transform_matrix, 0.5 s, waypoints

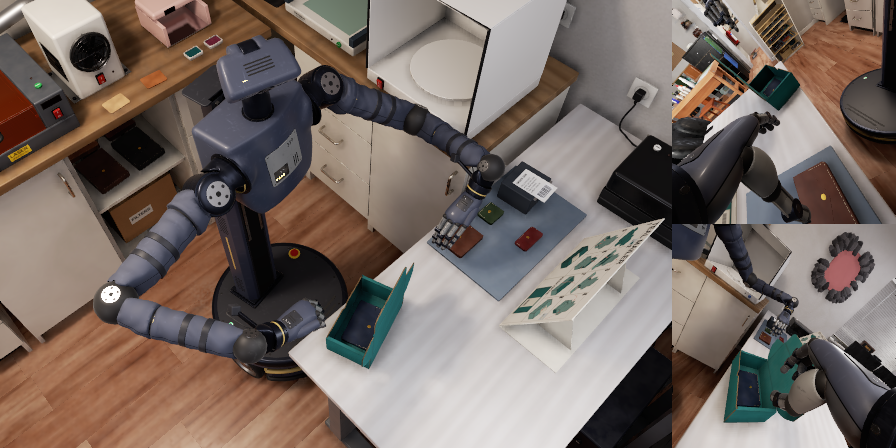R 416 -280 1053, 9 41 -91, 21 88 42, 17, tips 15 24 125, 15 69 125, 6 43 75, -10 40 66, -22 39 59. L 527 230 923, 0 -1 -100, 17 99 0, 96, tips 16 24 117, 21 -117 117, 4 -118 118, -13 -118 114, -28 -115 94. Base. Camera 869 -772 2418, -34 45 -82, 81 59 -1
right matrix: -0.975 0.205 0.089 0.416 0.224 0.884 0.411 -0.280 0.005 0.421 -0.907 1.053; gripper: 0.017; thumb: 0.015 0.024 0.125; index: 0.015 0.069 0.125; middle: 0.006 0.043 0.075; ring: -0.010 0.040 0.066; little: -0.022 0.039 0.059
left matrix: -0.986 0.166 0.004 0.527 0.166 0.986 -0.006 0.230 -0.005 -0.005 -1.000 0.923; gripper: 0.096; thumb: 0.016 0.024 0.117; index: 0.021 -0.117 0.117; middle: 0.004 -0.118 0.118; ring: -0.013 -0.118 0.114; little: -0.028 -0.115 0.094
base: 0.000 0.000 0.000

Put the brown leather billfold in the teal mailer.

right matrix: -0.975 0.205 0.089 0.416 0.223 0.884 0.412 -0.281 0.006 0.421 -0.907 1.053; thumb: 0.015 0.025 0.124; little: -0.021 0.039 0.059
left matrix: -0.983 0.183 -0.003 0.545 0.183 0.983 0.001 0.285 0.003 0.000 -1.000 0.872; thumb: 0.015 0.024 0.116; middle: 0.004 -0.117 0.118
